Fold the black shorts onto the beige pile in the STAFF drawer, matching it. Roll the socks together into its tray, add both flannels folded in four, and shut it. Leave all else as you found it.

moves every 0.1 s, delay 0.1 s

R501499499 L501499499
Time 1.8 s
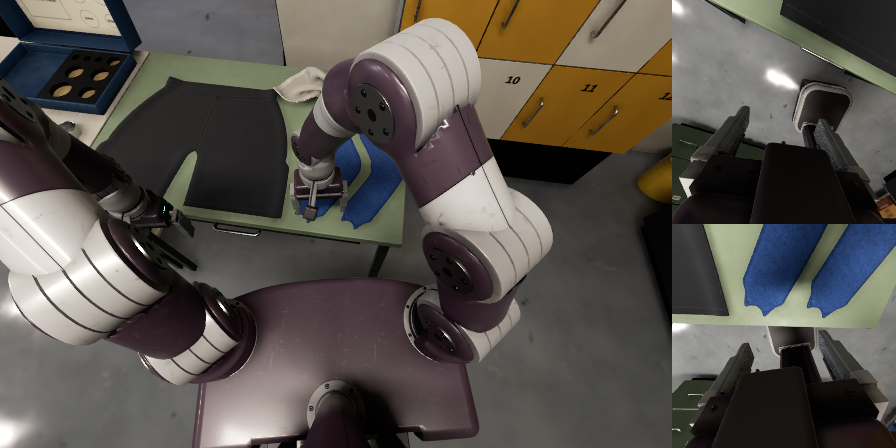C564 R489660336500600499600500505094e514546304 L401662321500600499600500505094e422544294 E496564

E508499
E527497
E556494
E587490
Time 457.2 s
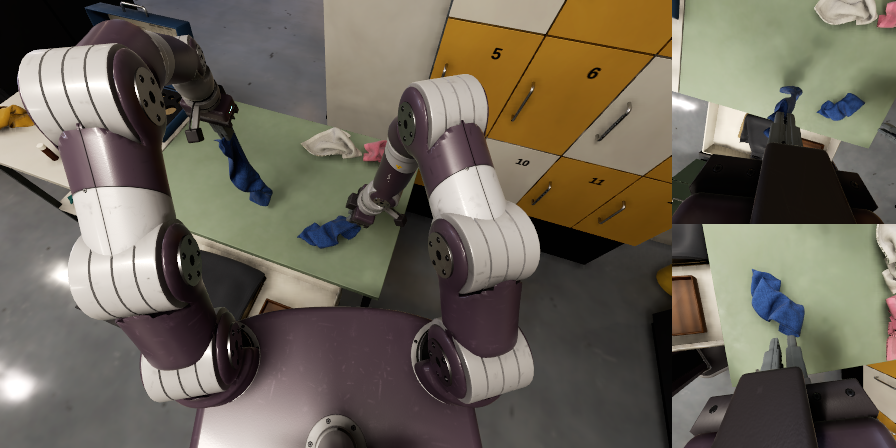C560 R509684360474593526528481594011e530564324 L433632388499597526596508474003e443546310 E500560

hold
hold
hold
hold
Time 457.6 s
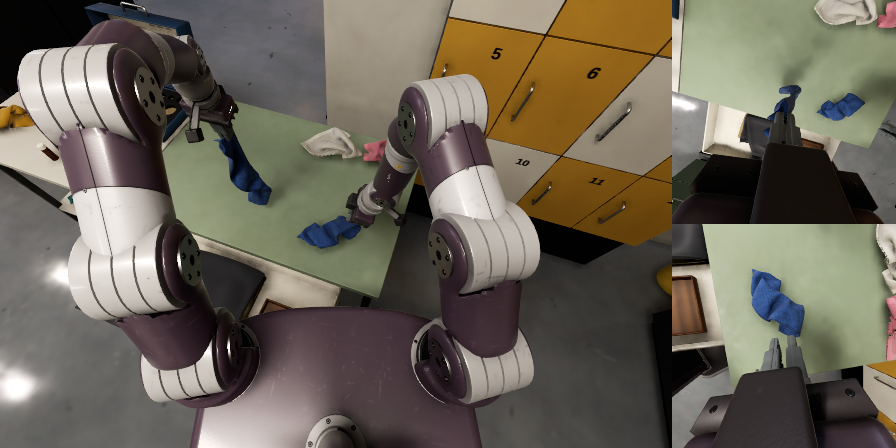C560 R509684360474593526528481594011e530564324 L433632388499597526596508474003e443546310 E500560

hold
hold
hold
hold
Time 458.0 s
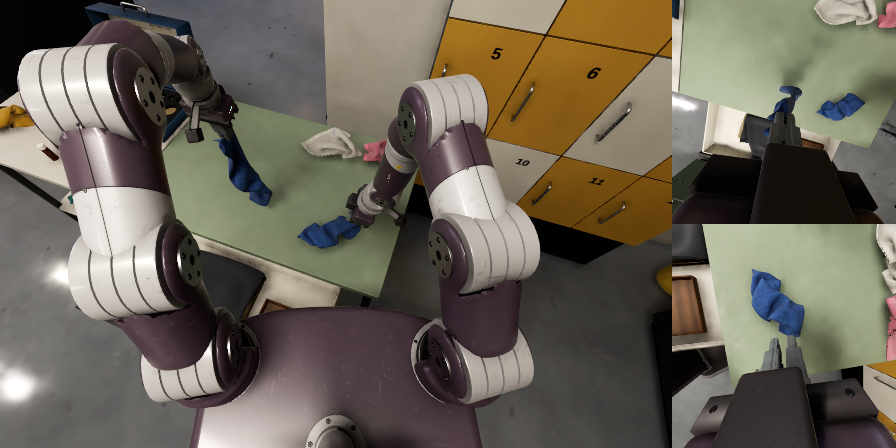C560 R509684360474593526528481594011e530564324 L433632388499597526596508474003e443546310 E500560

hold
hold
hold
hold
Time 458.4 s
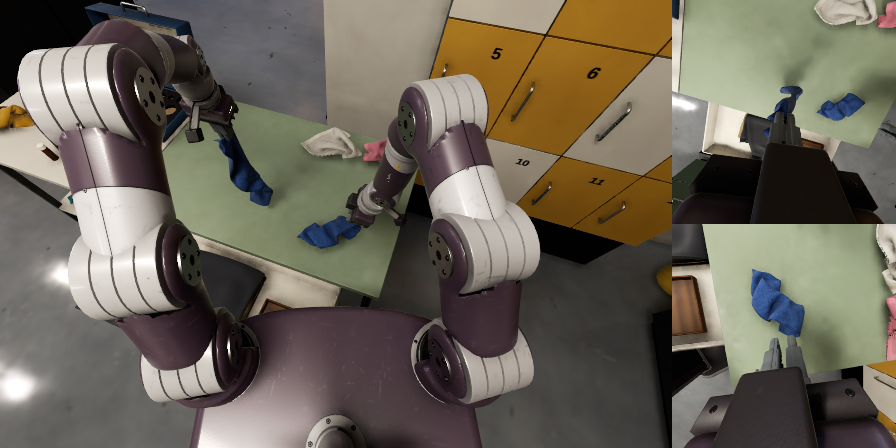C560 R509684360474593526528481594011e530564324 L433632388499597526596508474003e443546310 E500560

hold
hold
hold
hold
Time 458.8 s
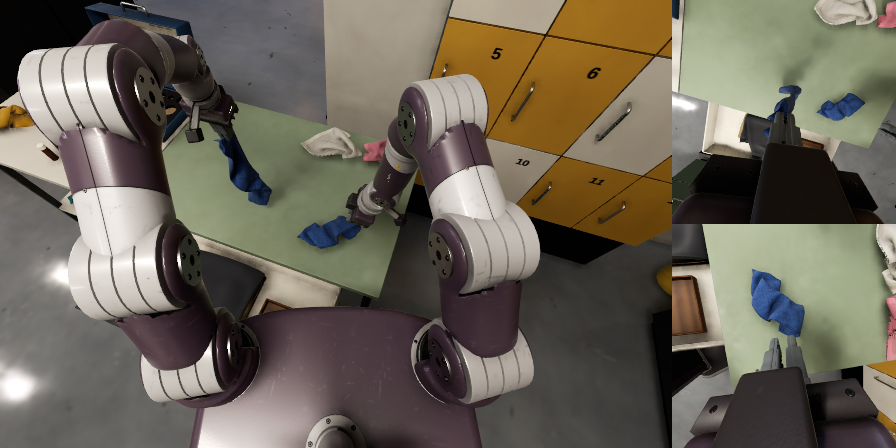C560 R509684360474593526528481594011e530564324 L433632388499597526596508474003e443546310 E500560

hold
hold
hold
hold
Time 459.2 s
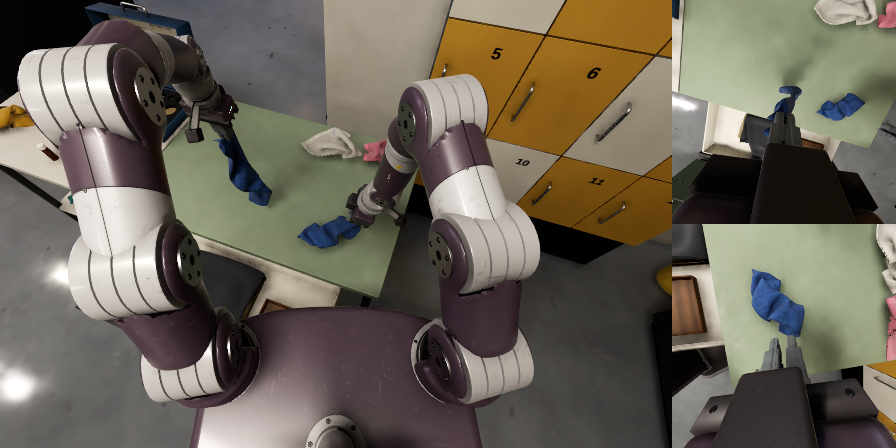C560 R509684360474593526528481594011e530564324 L433632388499597526596508474003e443546310 E500560

hold
hold
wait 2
R499499500501497500500
R494500502502492500500
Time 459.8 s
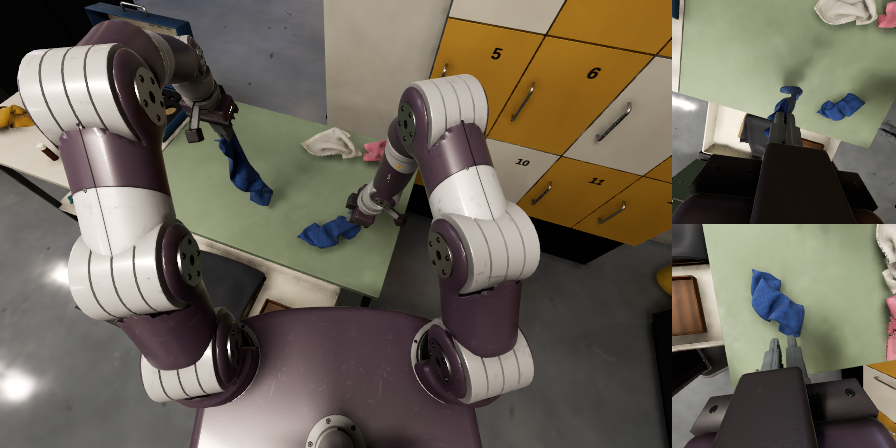C560 R509684360474593526528481594011e530564324 L433632388499597526596508474003e443546310 E500560

R486500504505484499500
R479501506507476499500
R473502506509468498500
R468502505511460498500
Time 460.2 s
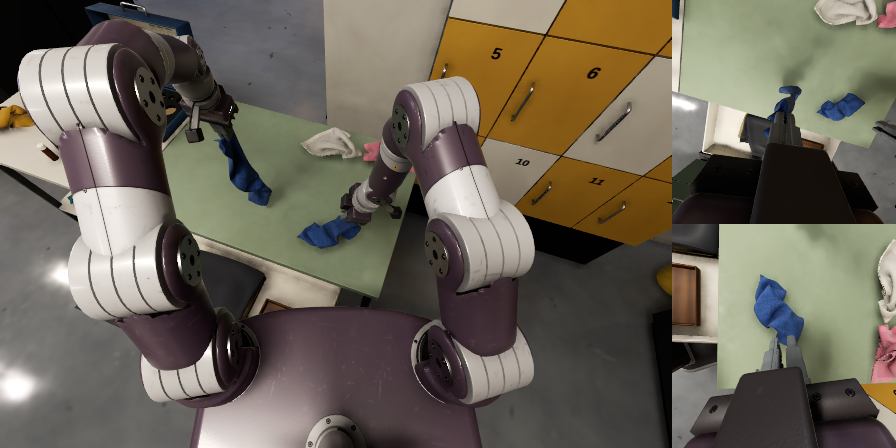C560 R503684363468591525505475597011e528566325 L433632388498597526596509474003e443546310 E500560

R464503502513454497500
R463506498515449497500
R463507495516444496500e485519502 Le500501500
R466509491517441495500e484519501
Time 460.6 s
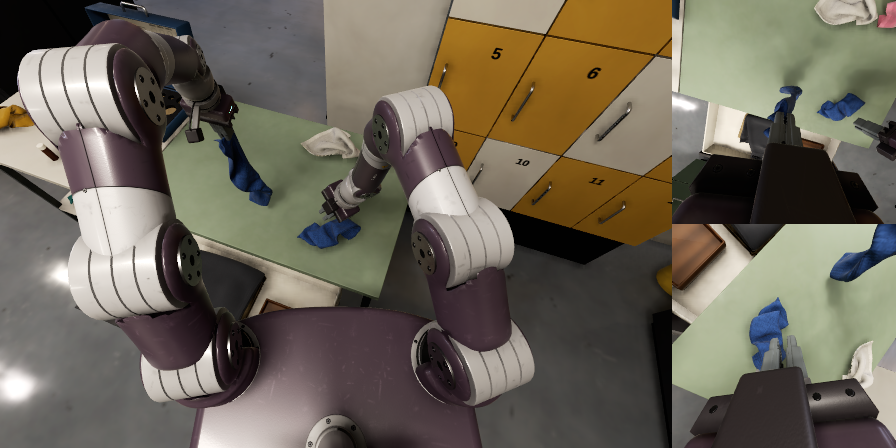C560 R488686364458589517443459571011e522571328 L433632388498597526596509474003e443546310 E500560

R472512488517439494500e483520501 Le500501501
R478514488516438493500e482521501
R486516489516439492500e483521500 Le500501501
R493516492515441492500e484520498 Le500499501
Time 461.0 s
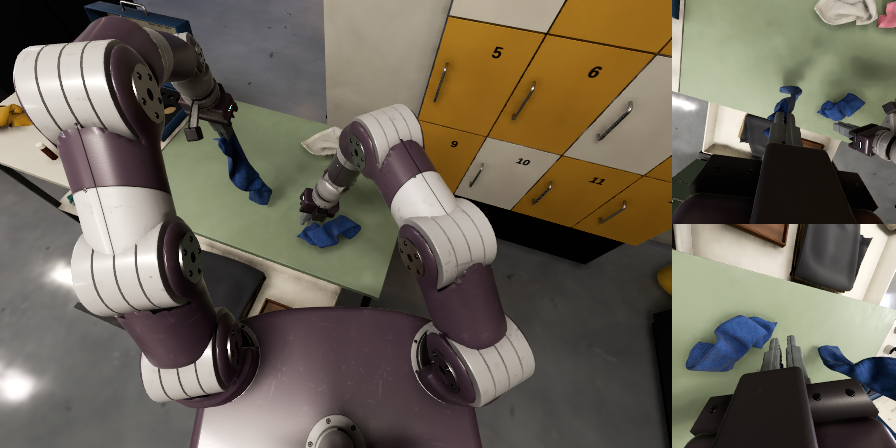C560 R474691360459591498410460485011e514579328 L433631388499597526596509474003e443546310 E500560

R498515496514444490500e484520498 Le500499502
R502514501513449489500e484518498
R504512505512454490500e487517497 Le500501501
R505509508510460490500e489515496 Le500500501
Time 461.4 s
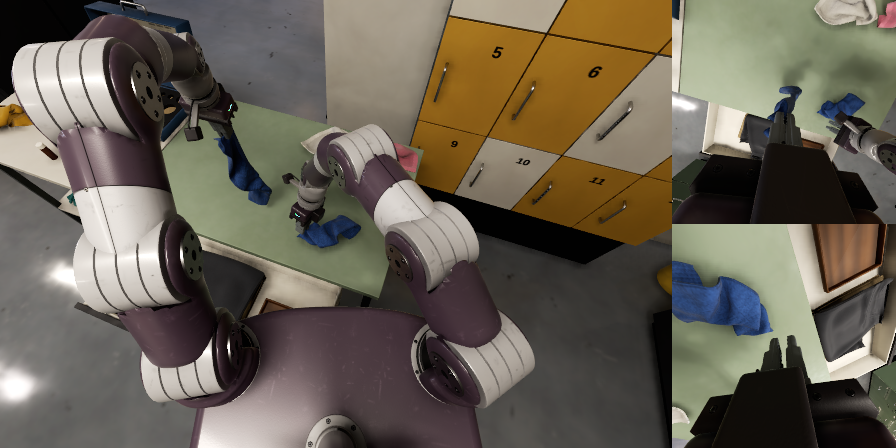C560 R472698359479597491453482414011e507587327 L433631388499597526596509474003e443545310 E500560

R505506509509467490500e490512497
R504504509508474492500e492510497 Le500501501
R503502507505481494500
R502501504503489496500
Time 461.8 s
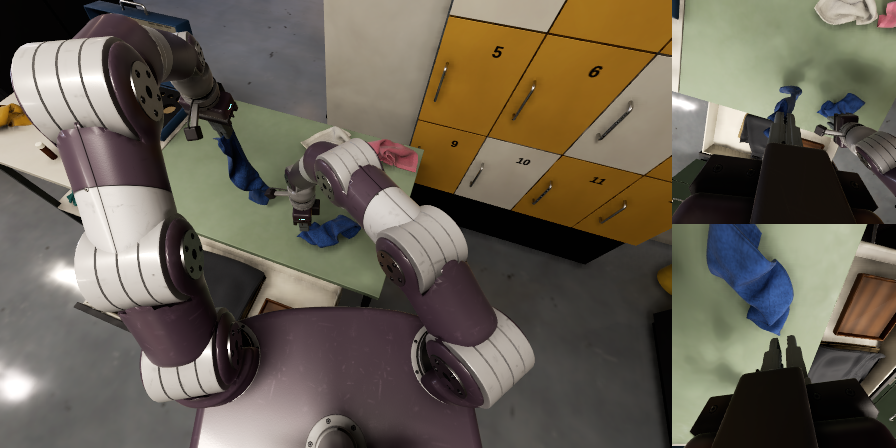C560 R474701363497600497502497400011e503593325 L433631388499597526596508474003e443545310 E500560

R501500501502496499500
hold
hold
hold
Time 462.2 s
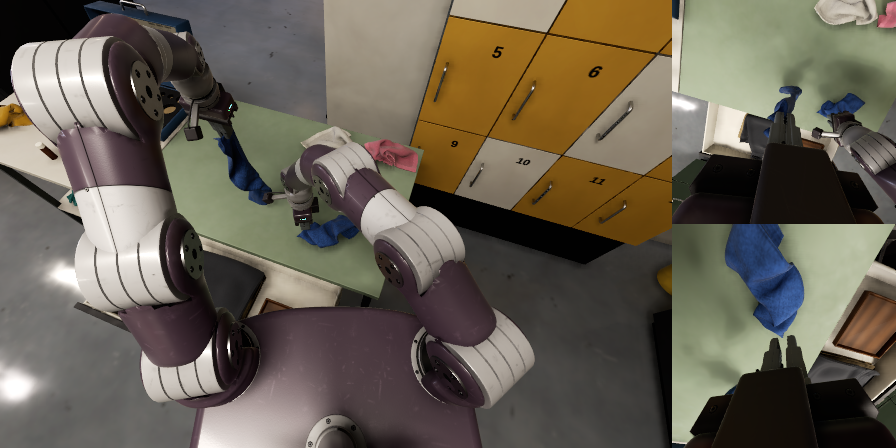C560 R474702364500600500512500401011e502594325 L433631388499597526596508474003e443545310 E500560

hold
hold
R502498499
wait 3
R496514501500500500523
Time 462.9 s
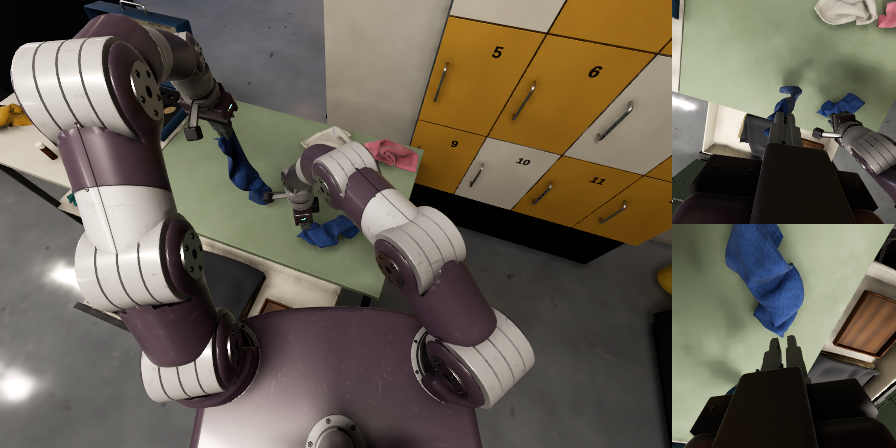C560 R475702364500600500512500401011e502593325 L433631388499597526596508474003e443545310 E500560

R491529502500500500540
R490534502500500500534
R490532503
R494530501
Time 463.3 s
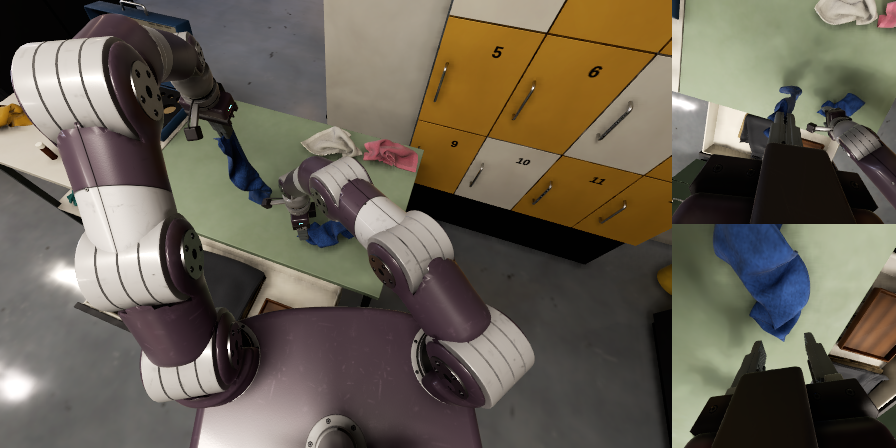C560 R471712365500600499512499401056e500605326 L433631388499597526596508474003e443545310 E500560

R499526499
R501518499
R501509499
R500503499
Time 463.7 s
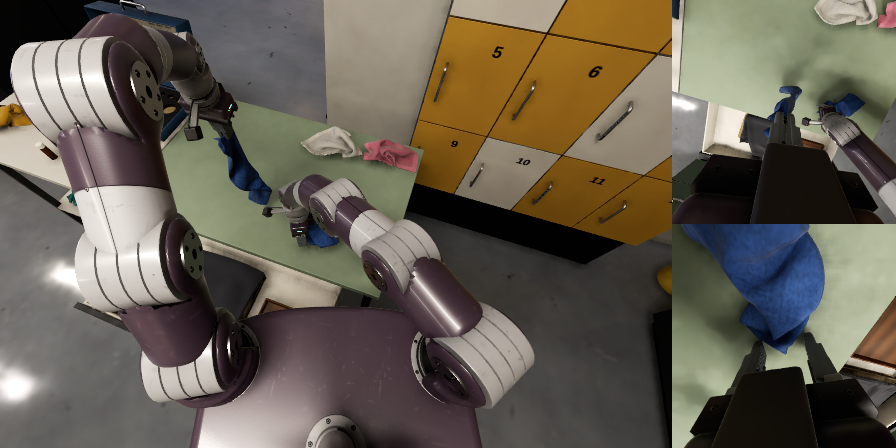C560 R470723366500600499512499401056e499617326 L433631388499597526596508474003e443545310 E500560

hold
hold
hold
R501501498500500500489
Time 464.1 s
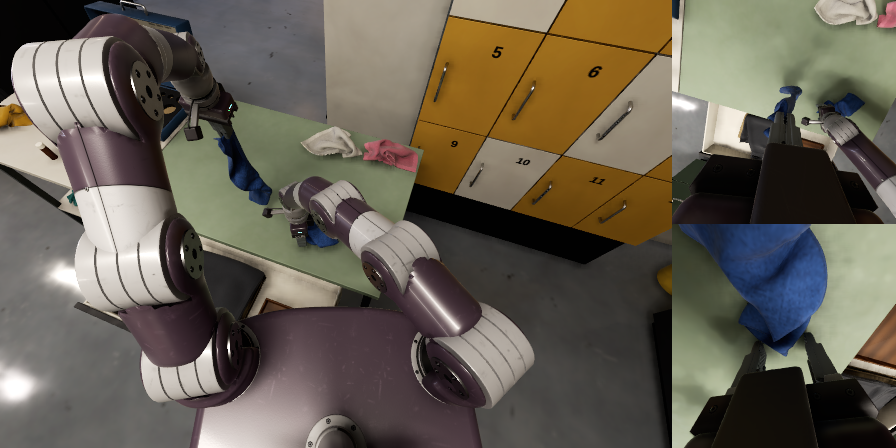C560 R469724366500600500512500401056e499618326 L433631388499597526596508474003e443545310 E500560

hold
R502501498
R502501498499500500490
R502501498499500500490
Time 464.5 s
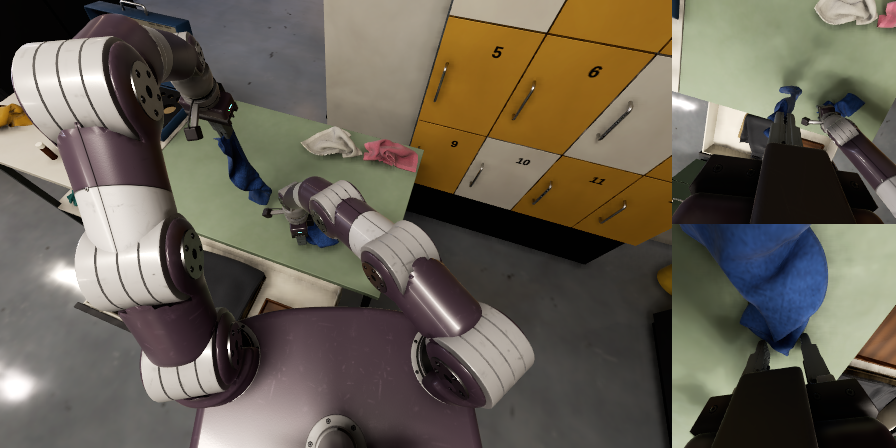C560 R469724366500600501512501401035e499618326 L433631388499597526596508474003e443545310 E500560

R502501498499500500497
hold
hold
R502501498500499500490
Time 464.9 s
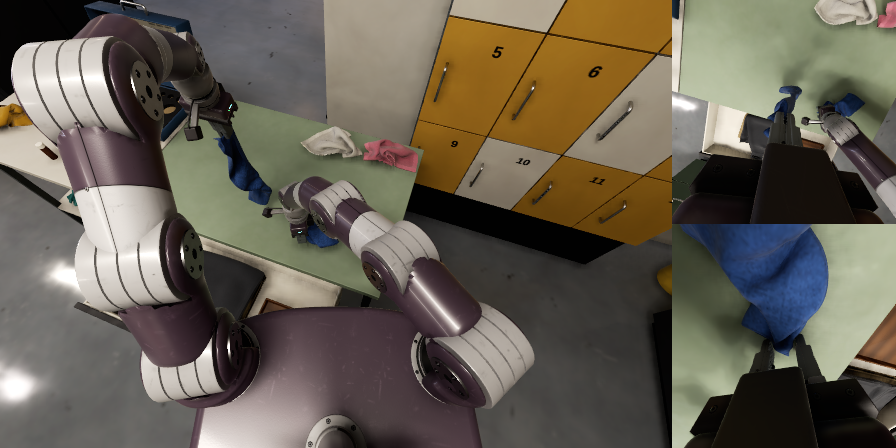C560 R469724366500600500512500401033e499618326 L433631388499597526596508474003e443545310 E500560

hold
hold
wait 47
R501501498499500500490
R501501498499500500490
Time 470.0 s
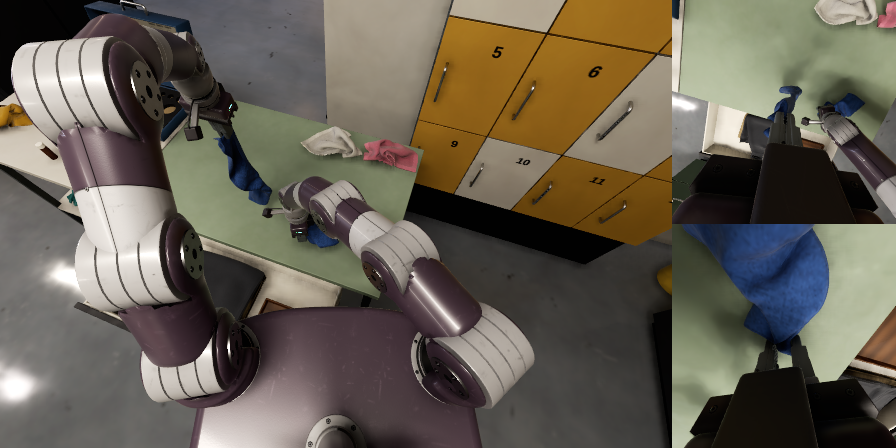C560 R469724366500600501513501401023e499618326 L433631388499597526596508474003e443545310 E500560

R502501497500500500497
hold
hold
R502501498499500500495
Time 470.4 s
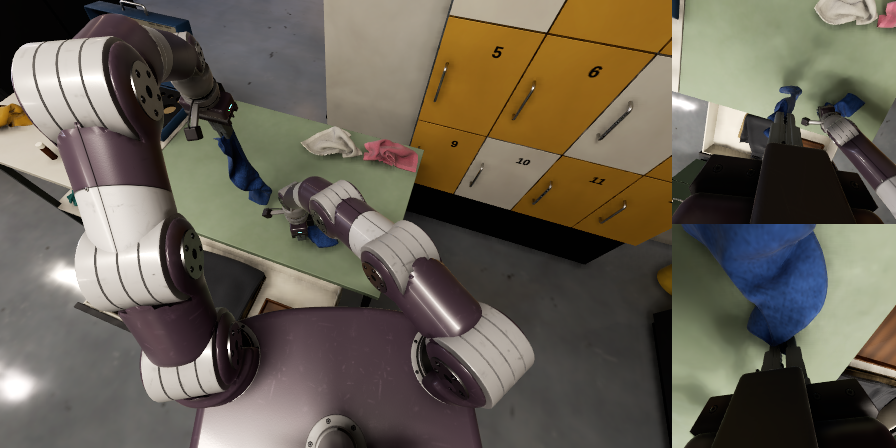C560 R469724366500600501513501401010e499618325 L433631388499597526596508474003e443545310 E500560

R502501498499500500495
hold
hold
hold
R502501498500500500490
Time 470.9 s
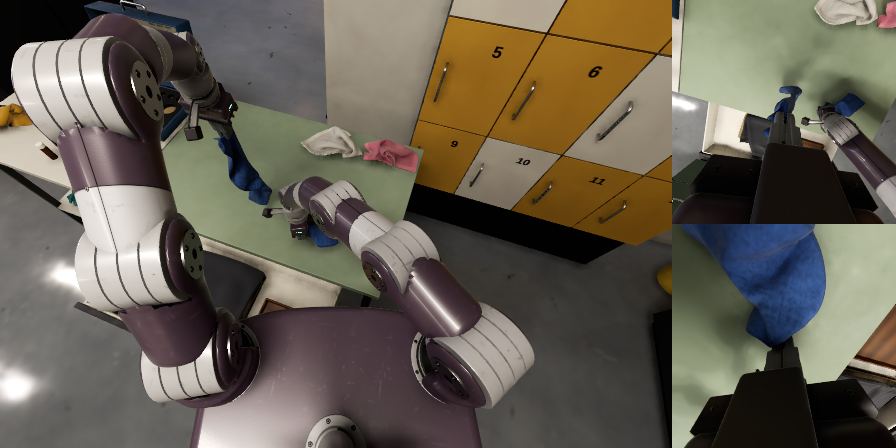C560 R470724366500600500513500401005e499618326 L433631388499597526596508474003e443545310 E500560

hold
hold
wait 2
R502487498
R502472498
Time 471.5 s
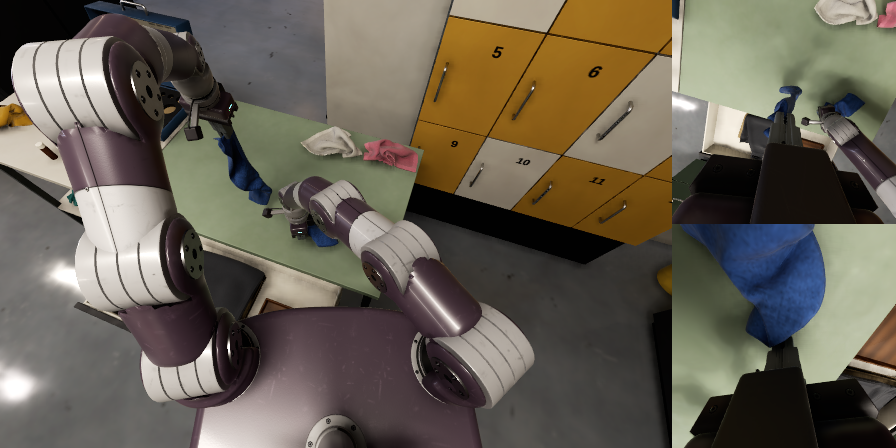C560 R469724366500600500513500401004e499618326 L433631388499597526596508474003e443545310 E500560

R501465499
R502464499
R509462501501500500500
R517460503503500501500
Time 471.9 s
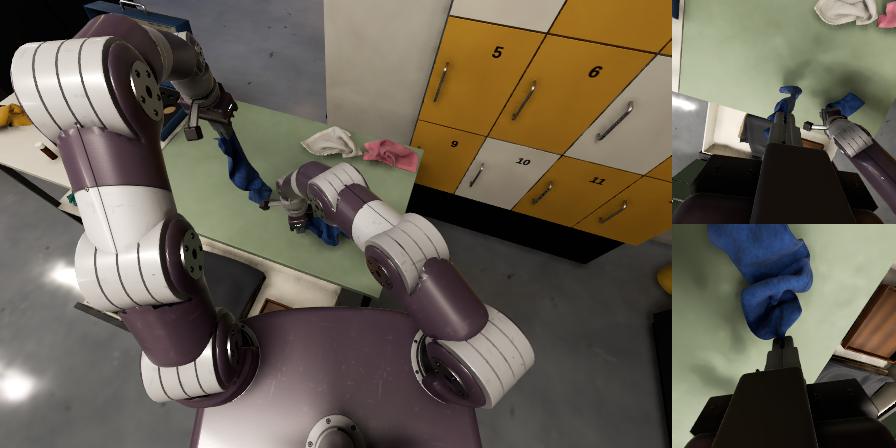C560 R470711366500600501513501401004e499604325 L433631388499597526596508474003e443545310 E500560

R522459503503500501500
R522459503503500500500
R521459503504500500500
R522458504504501501500
